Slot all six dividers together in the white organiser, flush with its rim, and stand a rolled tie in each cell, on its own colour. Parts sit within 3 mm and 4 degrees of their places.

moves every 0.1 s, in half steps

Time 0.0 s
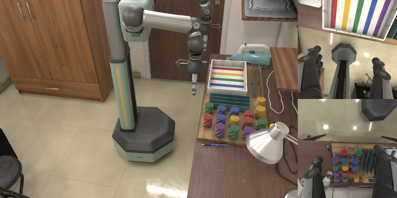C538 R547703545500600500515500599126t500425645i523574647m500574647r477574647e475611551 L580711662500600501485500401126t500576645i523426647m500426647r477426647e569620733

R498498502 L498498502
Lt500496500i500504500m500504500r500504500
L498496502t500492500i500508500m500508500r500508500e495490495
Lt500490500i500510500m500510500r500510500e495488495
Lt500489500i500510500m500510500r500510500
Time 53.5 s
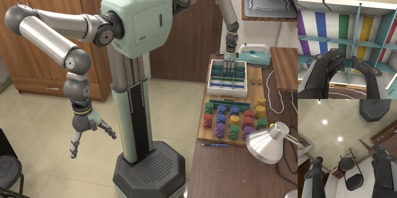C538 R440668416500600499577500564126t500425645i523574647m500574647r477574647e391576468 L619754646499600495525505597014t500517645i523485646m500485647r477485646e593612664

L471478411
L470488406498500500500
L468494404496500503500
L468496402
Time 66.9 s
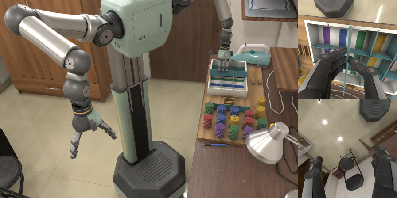C538 R440669416500600500577500564126t500425645i523574647m500574647r477574647e391576468 L607747638496599484522516596000t500508644i523493646m500493647r477493646e587605669

L497476496
L492482479502500500500
L488494462504498499500
L487502456504498499500
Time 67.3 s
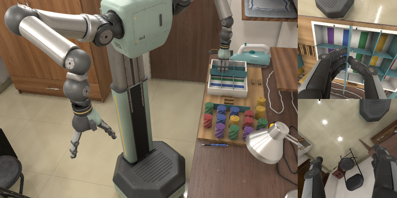C538 R440669416500600500577500564126t500425645i523574647m500574647r477574647e391576468 L606744633496599486522515597000t500508644i523493646m500493647r477493646e587604669

L490504465
L493504481502500498500
L497500496
hold
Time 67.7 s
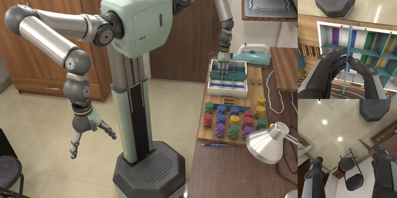C538 R440669415500600500577500564126t500425645i523574647m500574647r477574647e391576468 L604745628497599487521513597000t500508644i523493646m500493647r477493646e588606668

L498498502
hold
hold
L505496519496502501500
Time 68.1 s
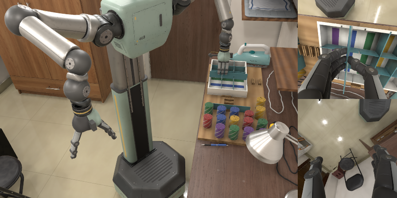C538 R440669416500600500577500564126t500425645i523574647m500574647r477574647e391576468 L605745629497599487522513597000t500508644i523493646m500493647r477493646e588606668

L510496537494504501500
L509500545494504501500
L506506537494504501500
L506514523496502501500
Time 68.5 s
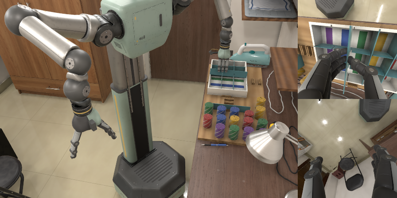C538 R440669416500600500577500564126t500425645i523574647m500574647r477574647e391576468 L607745637496598483524518595000t500508644i523493646m500493647r477493646e587604669

L501518508
hold
hold
L498500500t500480489i500515492
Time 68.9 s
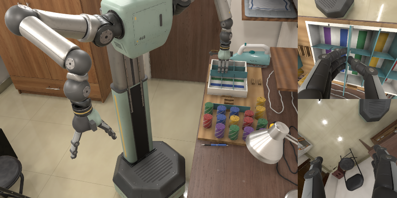C538 R440669415500600500577500564126t500425645i523574647m500574647r477574647e391576468 L607747637496598483524518595000t500508644i523493646m500493647r477493646e588605668

hold
hold
hold
L498498500500502502500
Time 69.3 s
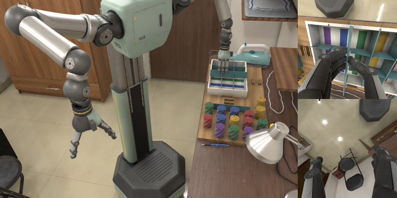C538 R440669416500600500577500564126t500425645i523574647m500574647r477574647e391576468 L607747637496598483524518595000t500508644i523493646m500493647r477493646e588606668

L496496501500504502500
L496496503500506500500
hold
L498498500500502502500
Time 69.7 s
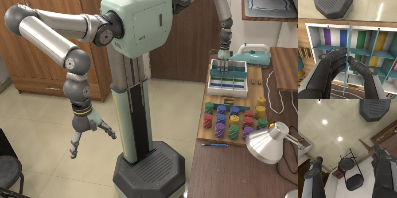C538 R440669416500600500577500564126t500425645i523574647m500574647r477574647e391576468 L607747637496598483527518595000t500508644i523493646m500493647r477493646e588605669

hold
L500502500500496500500
L502504502500494500500
L500502502500496500500
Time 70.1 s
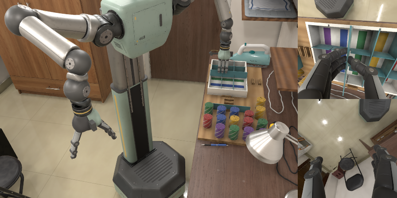C538 R440669416500600500577500564126t500425645i523574647m500574647r477574647e391576468 L607747637496598483525518595000t500508644i523494646m500493647r477493646e588605668

hold
hold
L496498503500496502500
L496496503500494502500
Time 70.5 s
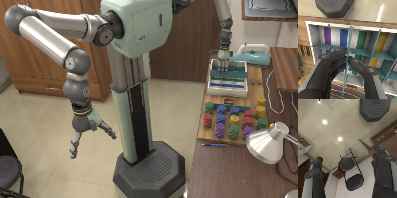C538 R440669416500600500577500564126t500425645i523574647m500574647r477574647e391576468 L607747637496598483523518596000t500508644i523494646m500493647r477493646e588605668

L498496500500494502500e495500505
L498498500500496500500e495504505
hold
Lr500515493
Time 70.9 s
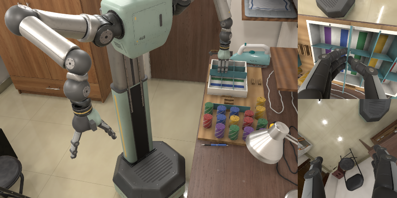C538 R440669416500600500577500564126t500425645i523574647m500574647r477574647e391576468 L607747637496598483521518596000t500508644i523494646m500493647r477492647e587605669

L500500500500504500500
L502502500500508500500
hold
hold
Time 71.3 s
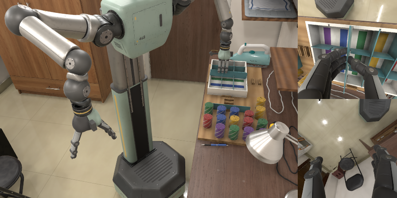C538 R440669416500600500577500564126t500425645i523574647m500574647r477574647e391576468 L607747637495598483524518595000t500508644i523494646m500493647r477493646e588606669

hold
L498502500504500497500t500481490r500513493
L498506500510500496500t500483492i500513493m500512494r500512494
L498512498515500495500t500485493i500512494m500511495r500511495
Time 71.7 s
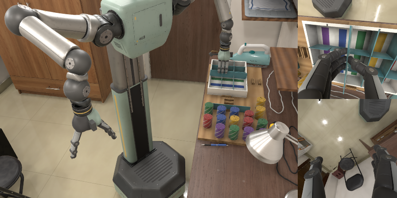C538 R440669416500600500577500564126t500425645i523574647m500574647r477574647e391576468 L607748637497599488524513596000t500508644i523494646m500493647r477493646e588607668

L500516498517500495500t500486493
L500520498512500498500t500487494i500511495m500510496r500510496
L498520502506500499500
Lr500509496
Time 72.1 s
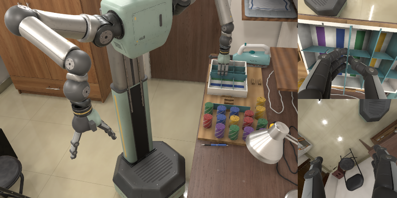C538 R440669415500600500577500564126t500425645i523574647m500574647r477574647e391576468 L607752637499600495524505597000t500508644i523493646m500493647r477493646e591610666

L499506504t500488495m500509496
hold
Li500510495
hold
hold
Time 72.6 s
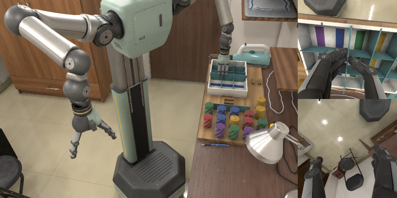C538 R440669416500600500577500564126t500425645i523574647m500574647r477574647e391576468 L607752637499600495524505597000t500509644i523494646m500493647r477493646e591610666

L498500502
Lt500491496i500507497m500507497r500507497
L498500500t500497499i500503499m500502499r500502499
Lt500501500i500499500m500499500r500499500
hold
Lt500501500i500499500m500499500r500499500
Lt500501500m500499500r500499500
Lt500503500i500497500m500497500r500497500
